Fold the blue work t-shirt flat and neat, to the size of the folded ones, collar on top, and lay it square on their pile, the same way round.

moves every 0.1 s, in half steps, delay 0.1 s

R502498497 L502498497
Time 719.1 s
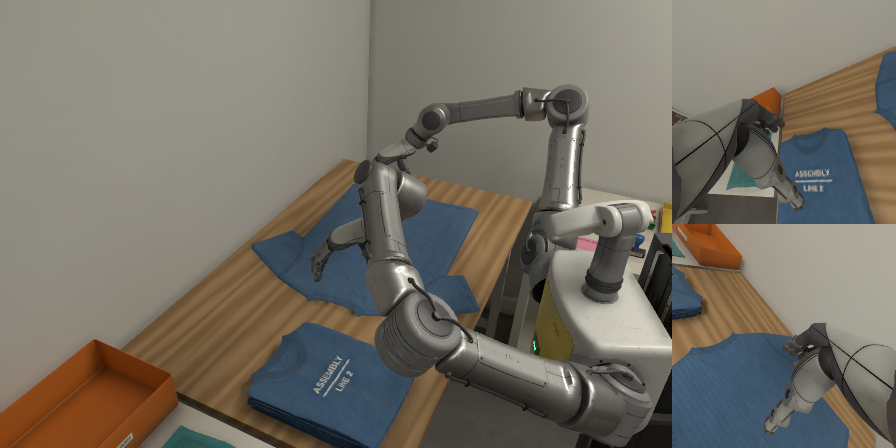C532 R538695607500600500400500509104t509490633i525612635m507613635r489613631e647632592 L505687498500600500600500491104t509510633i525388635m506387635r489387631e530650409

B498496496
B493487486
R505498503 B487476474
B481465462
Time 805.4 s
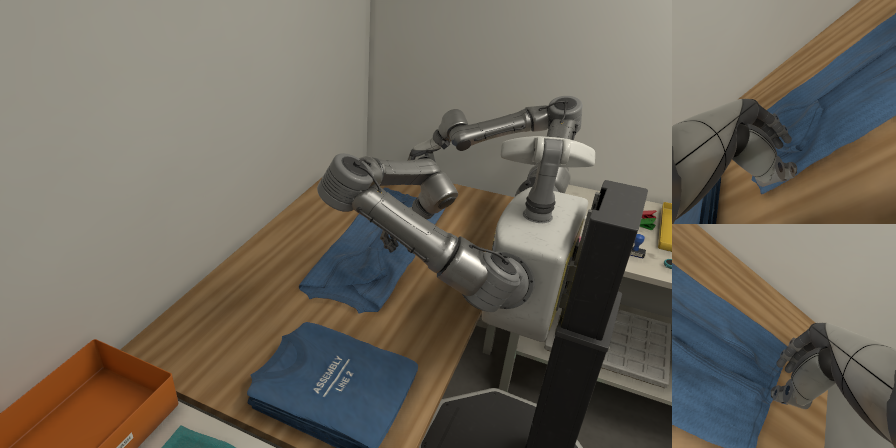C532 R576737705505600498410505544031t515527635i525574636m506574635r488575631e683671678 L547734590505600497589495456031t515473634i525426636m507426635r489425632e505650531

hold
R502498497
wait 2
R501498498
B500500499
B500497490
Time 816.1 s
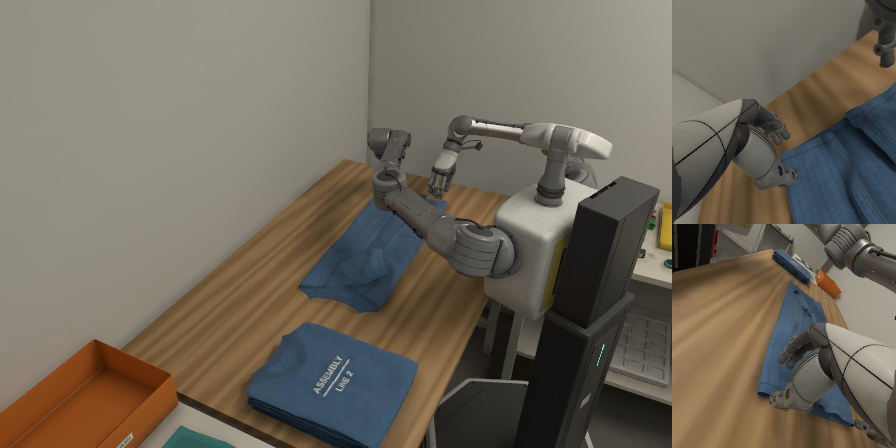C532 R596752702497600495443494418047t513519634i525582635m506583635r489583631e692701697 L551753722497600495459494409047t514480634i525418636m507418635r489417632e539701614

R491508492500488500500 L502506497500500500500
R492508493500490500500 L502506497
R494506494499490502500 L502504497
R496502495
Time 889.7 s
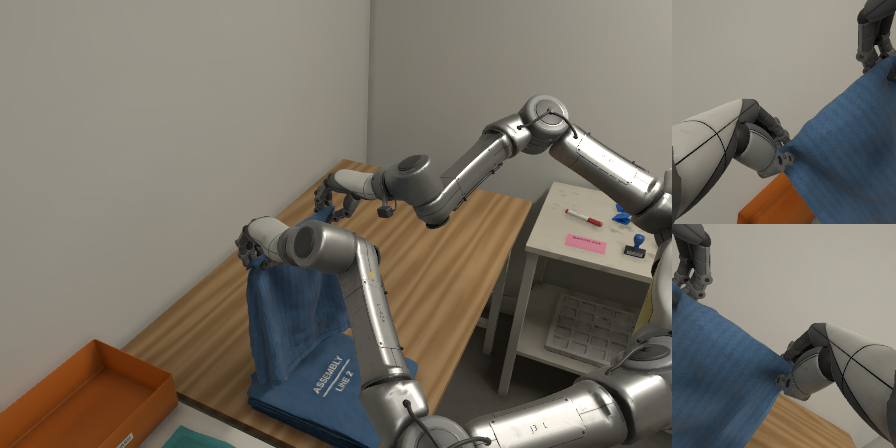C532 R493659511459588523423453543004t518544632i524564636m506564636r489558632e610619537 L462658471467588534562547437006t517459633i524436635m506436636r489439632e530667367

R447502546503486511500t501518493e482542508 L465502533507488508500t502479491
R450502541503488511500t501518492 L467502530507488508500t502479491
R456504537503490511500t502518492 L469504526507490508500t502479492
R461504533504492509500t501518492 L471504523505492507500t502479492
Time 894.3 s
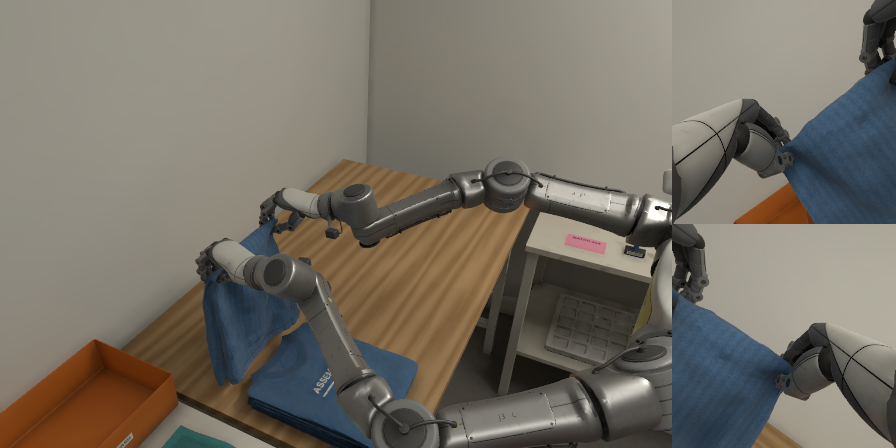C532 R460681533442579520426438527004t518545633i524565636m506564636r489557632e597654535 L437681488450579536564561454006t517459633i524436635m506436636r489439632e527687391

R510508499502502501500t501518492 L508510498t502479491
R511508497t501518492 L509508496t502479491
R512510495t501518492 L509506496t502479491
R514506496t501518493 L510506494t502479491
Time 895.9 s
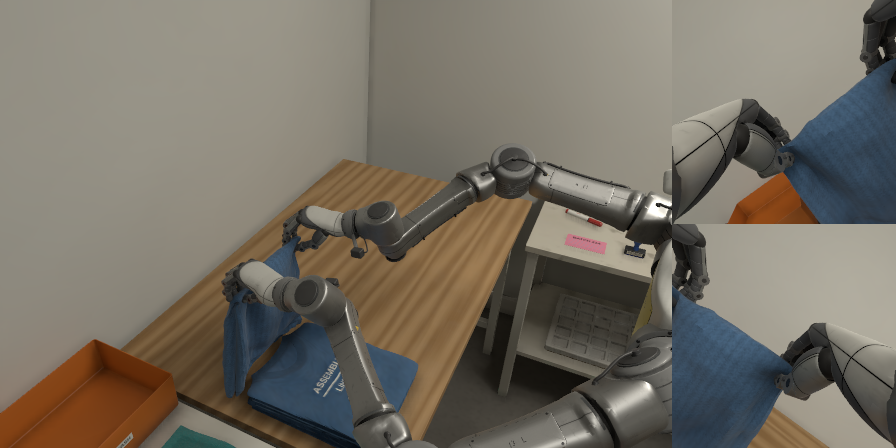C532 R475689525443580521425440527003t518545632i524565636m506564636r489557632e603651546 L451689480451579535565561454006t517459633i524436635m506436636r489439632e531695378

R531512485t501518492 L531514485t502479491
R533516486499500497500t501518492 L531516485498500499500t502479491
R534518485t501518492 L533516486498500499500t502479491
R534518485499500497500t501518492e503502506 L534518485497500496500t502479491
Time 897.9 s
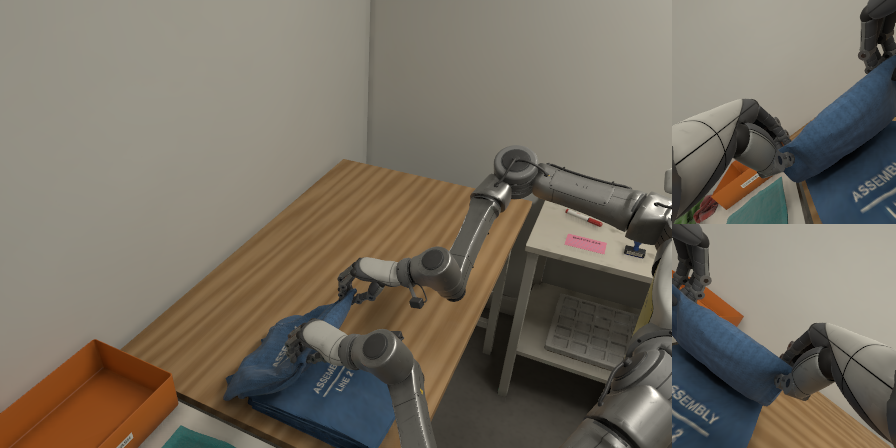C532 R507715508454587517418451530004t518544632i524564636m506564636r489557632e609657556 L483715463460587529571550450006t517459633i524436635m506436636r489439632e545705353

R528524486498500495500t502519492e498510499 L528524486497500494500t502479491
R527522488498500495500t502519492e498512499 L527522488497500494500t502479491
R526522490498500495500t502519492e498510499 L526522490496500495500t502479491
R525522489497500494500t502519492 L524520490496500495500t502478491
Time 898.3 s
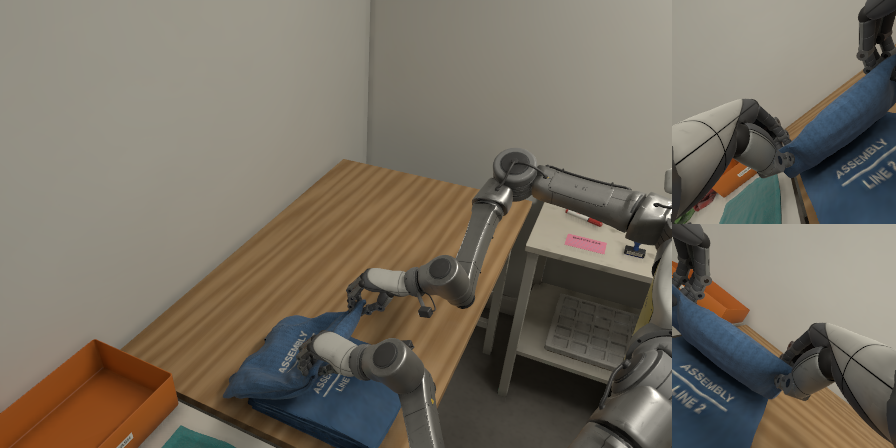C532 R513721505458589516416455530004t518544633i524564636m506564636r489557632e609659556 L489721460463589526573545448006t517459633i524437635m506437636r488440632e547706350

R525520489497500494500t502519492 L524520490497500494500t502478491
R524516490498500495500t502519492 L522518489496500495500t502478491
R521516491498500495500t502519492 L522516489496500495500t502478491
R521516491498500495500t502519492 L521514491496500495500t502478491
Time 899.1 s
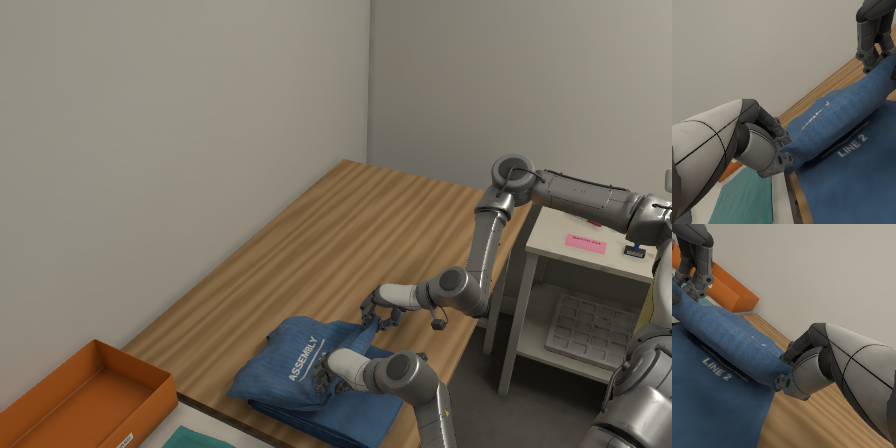C532 R521729500466593513413463532004t518544633i524564636m506564636r489557632e608662556 L497729456469593522575537446006t517459633i524437635m506437635r488440632e551708346

R515510494497498496500t502519492 L516510493497500496500t502478491
R515510494498498495500t502519492 L516510493496500495500t502478492
R515508494498500495500t502519492 L515508494496500495500t502478492
R515508494497500496500t502519492 L512508495497500496500t502478491
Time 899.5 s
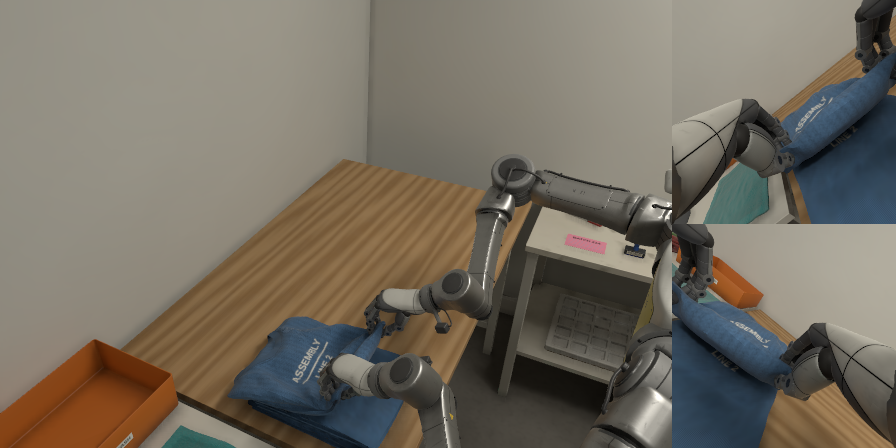C532 R524732499469594512411467532004t518544633i524564636m506564636r489557632e608663556 L501732454473594519577534445007t517459634i524437635m506437635r488440632e551707344

R512508495497500496500t502519492 L512508495497500496500t502478491m500508497
R509506496t502519492 L511504497t502478491i499514496
Rt502519492 Lt502478491
R504498500t502519492 L503498499t502477491i498514495r500503499
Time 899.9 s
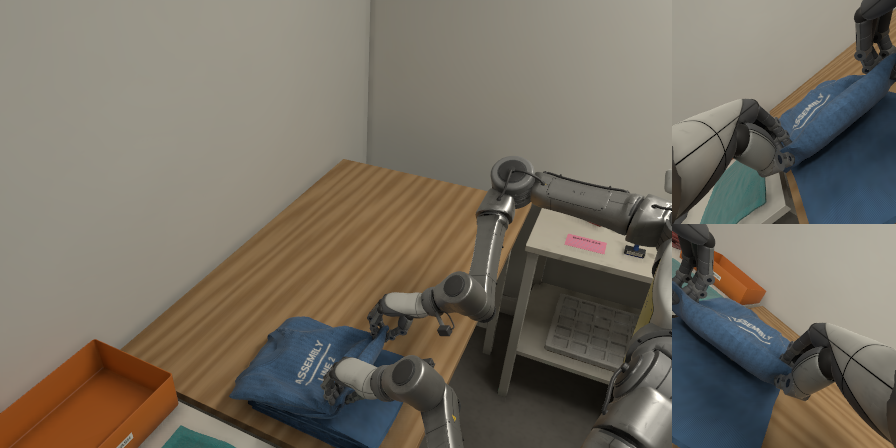C532 R526734498471595511411469532004t518544633i524564636m506564636r489557632e608664556 L502734453475595518577531445006t517460634i525437635m507437636r488440632e552707344

Rt502519492 Lt502476491m499509497
Rt502519492 Lt503476490r500504499
Rt502519492 Lt503476490
Rt502519492 Lt503475490i498514495
R502498501t502519492 Lt503475490
Rt502519492 Lt503475490
R502498501t502519492 Lt503475490m500509496
Rt502519492 Lt503475490
Rt502519492 Lt503475490
Rt502519492 Lt503475490m499509496
Rt502519492 Lt503475490
Rt502519492 Lt503475490
Rt502519492 Lt503475490
Rt502519492 Lt503475490
Rt502519492 Lt503475490
R504498500t502519492 L505500498t503475490
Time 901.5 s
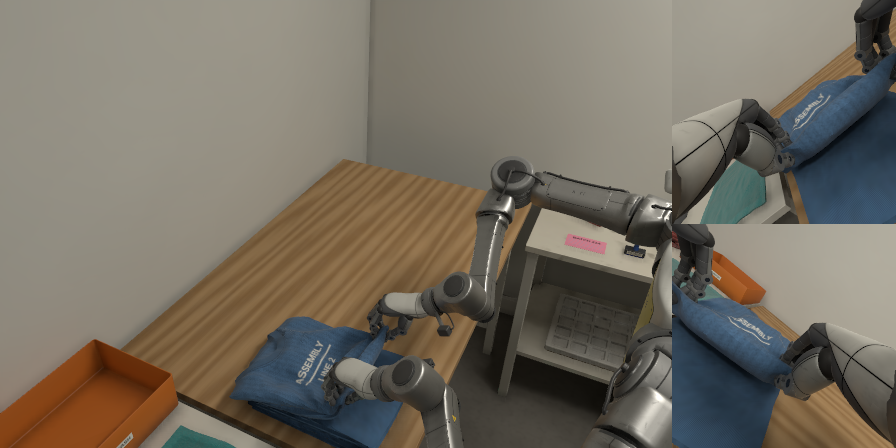C532 R526734498471595511411469532004t518544633i524564636m506564636r489557632e608664556 L502734453475595518577531445006t517460634i524438636m507438636r488441632e552707344

R508502498t502519492 L508504498t503475490
R512506495501500503500t502519492 L512506495501500503500t503475490
R515508494t502519492 L515508494t503475490
R516510495501500503500t502519492 L516510493501500503500t503475490
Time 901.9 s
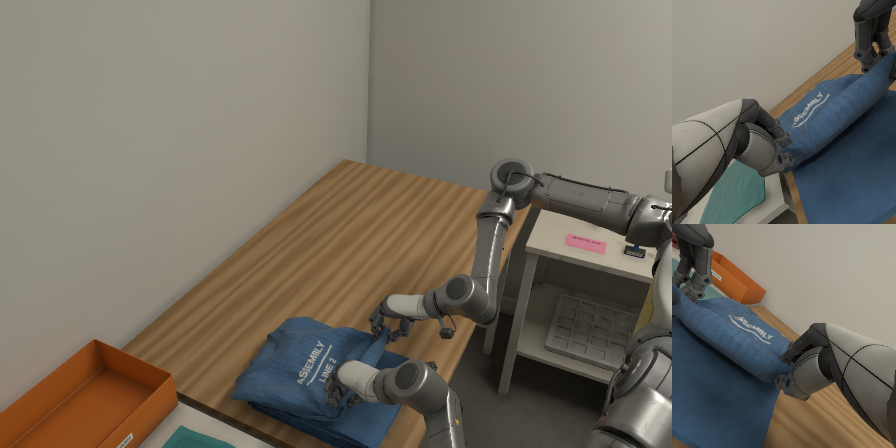C532 R527735497470595511411468532004t518544633i524564636m506564636r489557632e608665556 L504736453474595519577532445006t517460634i524438636m507438636r488441632e553708343

R517512494501500503500t502519492e497508496 L517510494t503475490
R517512494501500503500t502519492 L518512492503500502500t503475490
R518512492501498503500t502519492 L518512492503500502500t503475490
R518514492502498505500t502519492 L518514492503500504500t503475490
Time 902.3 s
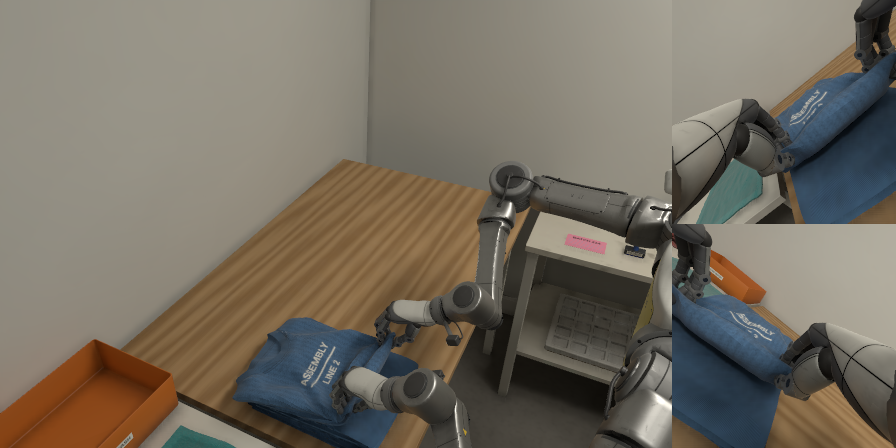C532 R530738496468594512412466532004t518544633i524564636m506564636r489557632e608667555 L507739451472594520576534445006t517460634i524438636m507438636r488441632e556711341

R520514493t502519492 L518514492t503475490e517510491
R520514493501500503500t502519492 L518514492501500503500t503475490e517510491
R518514492501500503500t502519492 L519514490503500504500t503475490e519514490
R517514494503500504500t502519492 L518514492503500504500t503475490e519516490
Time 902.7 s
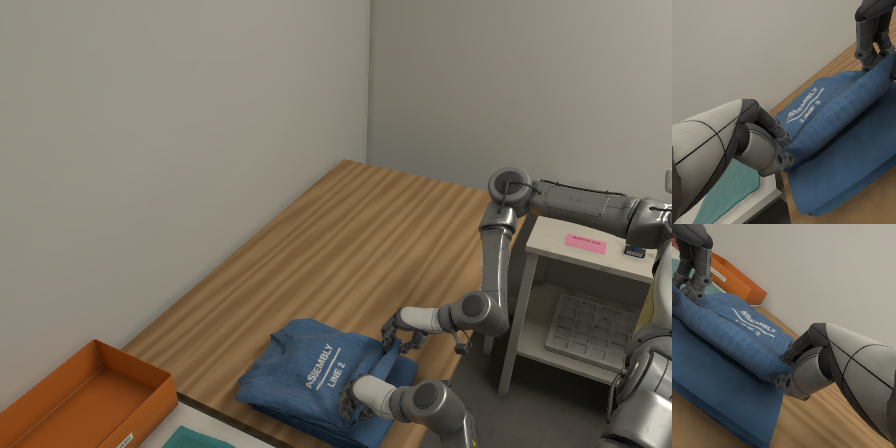C532 R534742494465593512412463531004t518544633i524564636m506564636r489557632e608671555 L510742449470593521575537446006t517460634i524438636m507438636r488441632e561714338

R517514494502500505500t502519492 L518514492t503475490e518516492
R517514494t502519492 L517512494501500503500t503475490e517514494
R517512494501500503500t502519492 L517512494503500504500t503475490e518514496
R516510493t502519492 L515512494t503475490e517512494
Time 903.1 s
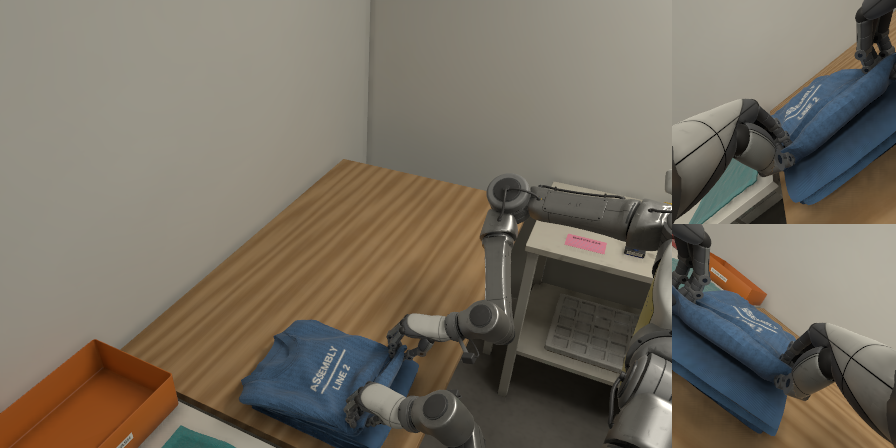C532 R537745492463592513414460531004t518544633i524564636m506564636r489557632e608675554 L513745448468592523574540446006t517460634i524438636m507438636r488441632e565717336

R515510494501500503500t502519492 L513510493501500503500t503475490e515512494
R512508495501500503500t502519492 L512508495501500503500t503475490e514510496
R511508497501500503500t502519492 L511508497502500501500t503475490e511510497
R508504498t502519492 L508504498t503475490e507506499
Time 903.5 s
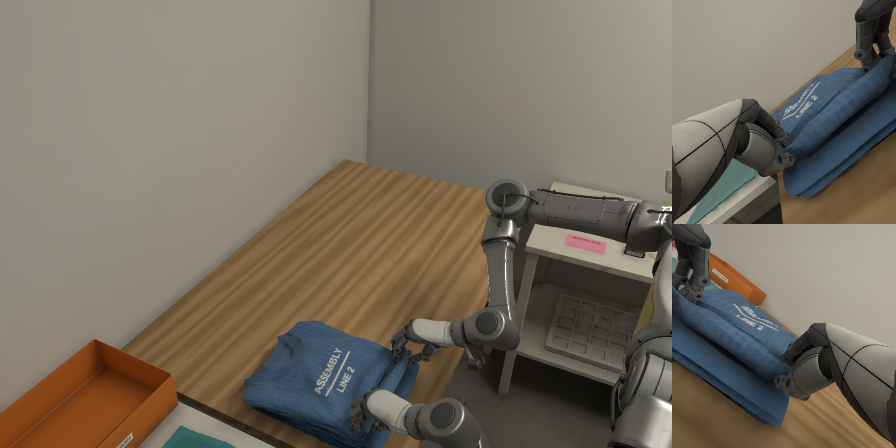C532 R539747491461591514414458531004t518544633i524564636m506564636r489557632e607678554 L516747446466591524574542447006t517460634i524438636m507438636r488441632e569720334

Rt502519492 Lt503475490e502502501
Rt502519492 Lt503474490
Rt502519492 Lt503475490
Rt502519492 Lt503474490
Rt502519492 Lt503474490r500503499
Rt502519492 Lt503474490
Rt502519492 Lt503474489
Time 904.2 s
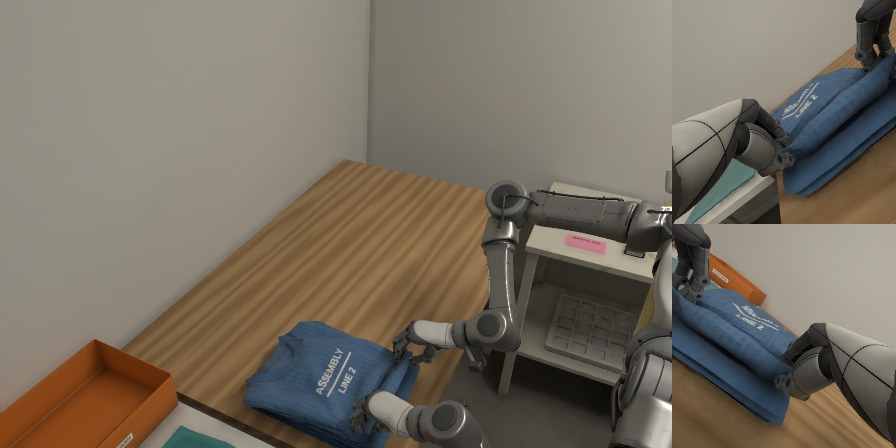C532 R539748491460591514415458531004t518544633i524564636m506564636r489557632e607678553 L516748446466591524574542447006t517460635i525438636m507438636r488441632e570720334

Rt502519492 Lt503474489i498515494
Rt502519492 Lt503474489
Rt502519492 Lt503474490
Rt502519492 Lt503474490
Rt502519492 Lt503474490
Rt502519492 Lt503476490i498514494
Rt502519492 Lt502484495i499509497m499506498r501501499
R503498502501500498500t501515494i499488496m500493497 Lt500496499i500503499m500502499r501497499
R504498500499500497500t501512495i499489496 Lt500500499i500501500m500501499r500496499
R503498499t501511496i499490497m500494498 L503498499498498499500t500501499i500499500m500500499r500496499
Rt500505499i499493498m500496499r500503500 Lt500499499m500500499r500497500
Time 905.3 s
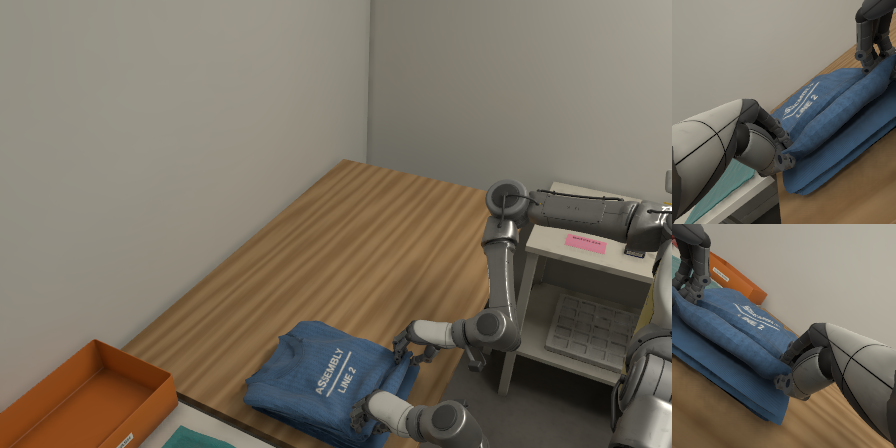C532 R540748491462591514414459531004t517543633i525564636m506563636r489557632e607678553 L516748446466591524574542447011t516464635i525437636m507437636r489438631e570720334

R503498502499500497500t499497501i500498499m500500499r500507500 L502496501499500497500i500499499m500500499
R504498500t499494501i500501499m500502499r500507500 L503496499497500496500i500499499m500499499r500498500
R504498500499500497500t499494501i500501500r500506500 L503496499497500496500t500499499i500498499m500498499r500498500
R504498500498500495500t499494500i500502500m500503500 L503498499497500496500i500498500r500498500
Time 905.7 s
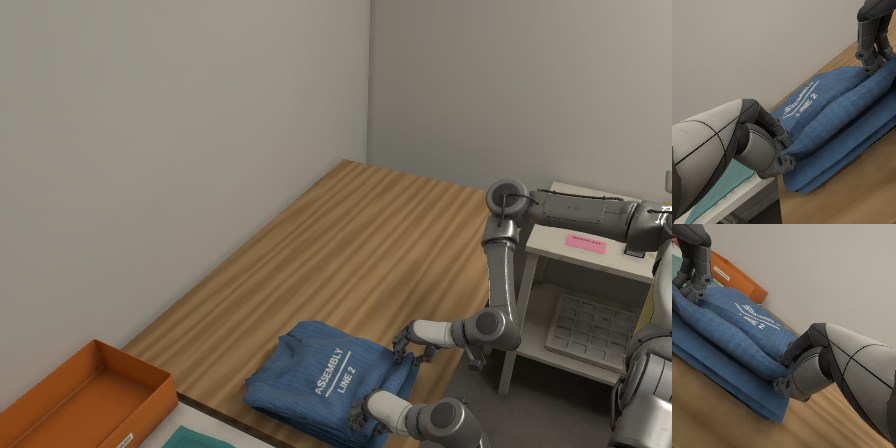C532 R540748491463592514414461531011t516538634i525565635m506564635r489564632e608678553 L516748446468592523575539447013t516465635i525435635m507435635r489435631e569719334

R503496502498500495500i500502500r500503500 L502496501497500496500t500501499i500497500m500498499r500497500
R502496501498500495500i500503500m500503501r500503500 L504496500497500496500t500502499i500497500m499498499
R503496499497500494500t500499500i500503500m500502500 L504496500496500495500t500503499i500495500m499496500r500497500
R505496498497500494500t500498500i500503500m500503500r500503500 L503496499494500494500t499504499r500497500
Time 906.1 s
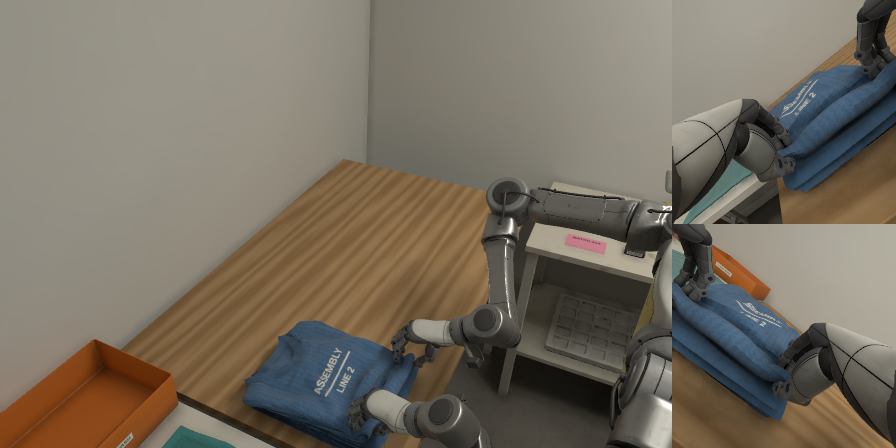C532 R540748491467594512412465532018t516533634i525568635m506567635r489568632e608677554 L516748446471593521576536446019t516466634i525432635m506432634r489432631e567718335

R504496500496500491500t500497500m500503500r500503500e499484502 L504494500493500492500t499504500i500497500m500497500r500496500
R504494500497500489500t499497500i500503500m500504500r500504500 L504494500494500490500t499503501m501498501
R505494498495500488500i500502500 L505494498492500489500t499503501i500498500m501497500r500496500
R505494498495500488500t500497500i500503500m500503500r500503500 L505492498492500489500m500498501
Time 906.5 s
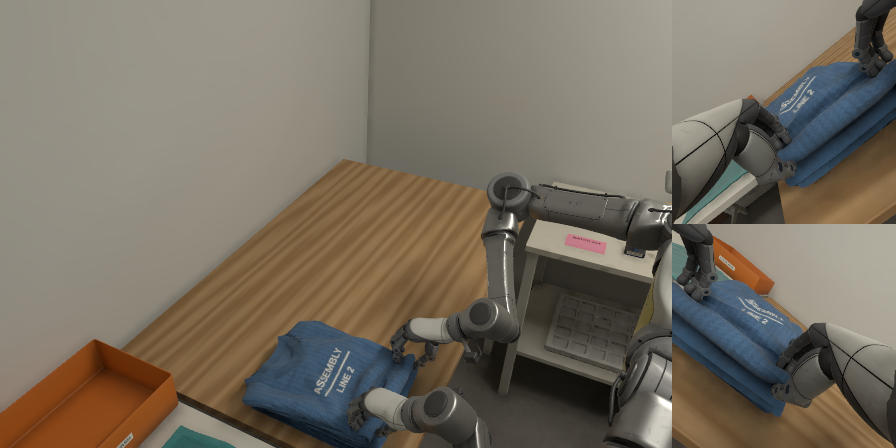C532 R541747490474596510410472532025t515530634i525571635m506571635r489572632e608674554 L517747445477596516578528445027t515471634i525428635m506428635r489428631e564714335

R505494498496500486500 L506494501491500488500t500502500i500498500m500498500
R505494498494500485500t500497500i500502500m500502500r500502500 L506494501491500488500r500499500
R505494498494500485500 L505494498491500488500e472468509
R507494499495500484500 L508494498490500485500
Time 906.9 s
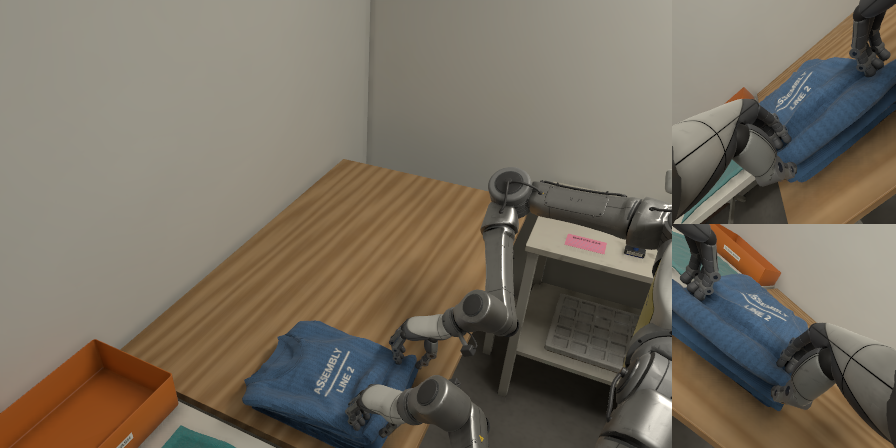C532 R542747490485599506407484534031t515527634i525574635m506574635r489575632e608671555 L518747445486599510580517443031t515473634i525426635m507426635r489425631e559710337

R508492498494500483500 L508492498488502484500
R509492496493500480500e497476498 L510492499486502483500
R510494494493500480500e495476497 L511492497486500483500
R510494494493500480500e497480498 L512494495489500482500
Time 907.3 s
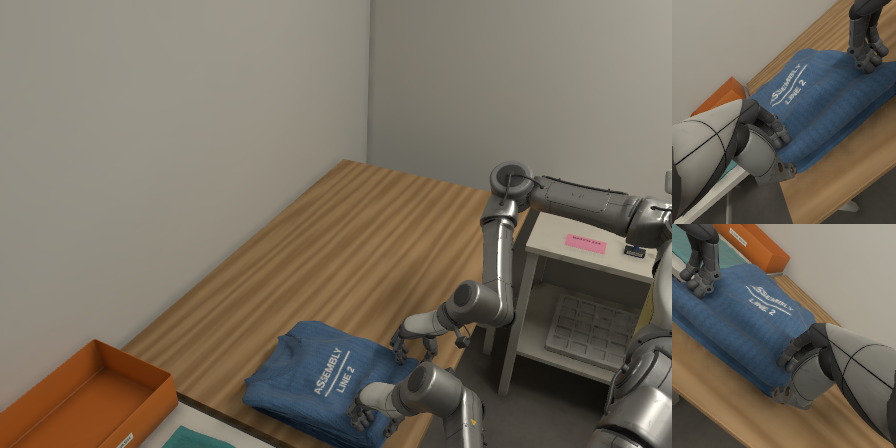C532 R544746489499600501406498534032t515527634i525575635m506575635r489575632e608667555 L520746444498600501581502442032t515473634i525426635m507425635r489425631e553703340

R512496495494500483500e498484499 L512496495490500485500
R513496493493500487500 L514496496491500488500
R515498494496500491500 L516496495493500492500
R517498494498500492500 L517496494494500494500
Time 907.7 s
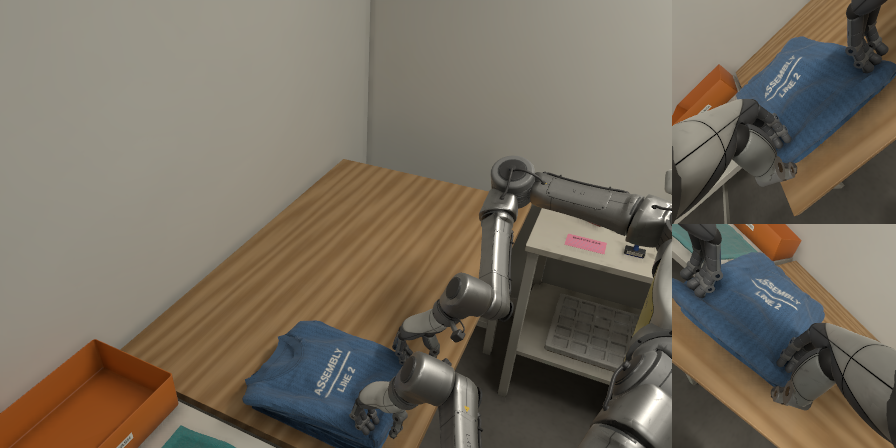C532 R546745487510599496406511534032t515527634i525575635m506575635r489575632e608663555 L523745443509599494581489442032t515473634i525426635m507425635r489425631e549699342

R520498493498500495500 L518498492496500495500
R521498491498500495500 L518500492497500496500
R518500492498500495500 L518500492497500496500
R515500494 L516498495497500496500
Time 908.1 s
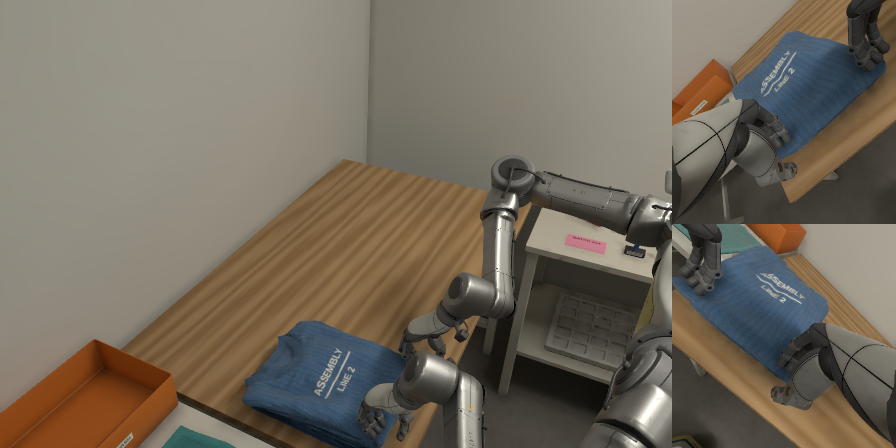C532 R550745485515599495407516534032t515527634i525575635m506575635r489575632e608663555 L526746441512599491580485442032t515473634i525426635m507425635r489425631e549697341

R512498495 L513498498
R508496498 L508496498
R505494498 L506492497
R505488498 L505488498502500501500
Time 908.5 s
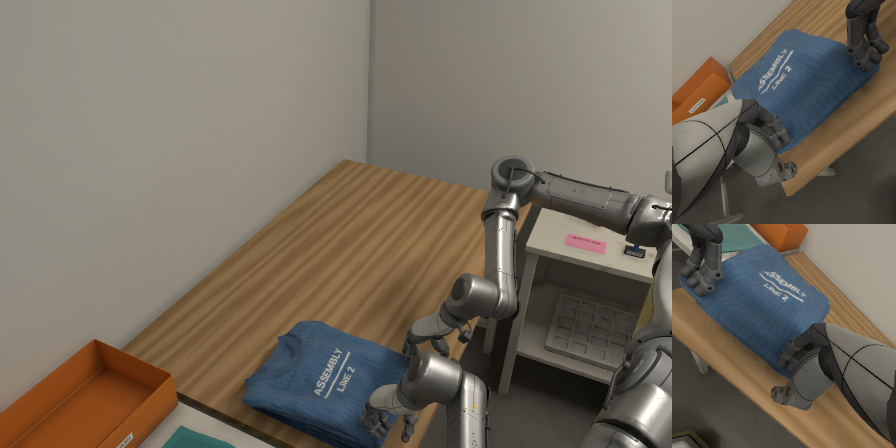C532 R552745484516599495407517534032t515527634i525575635m506575635r489575632e607663555 L528745440513599490580483443032t515473634i525426635m507425635r489425631e549697341

R505484498501500503500 L504484500
R504482500 L504482500503500504500
R503482502501500503500 L503480499
R503482502502500505500 L503480499503500504500
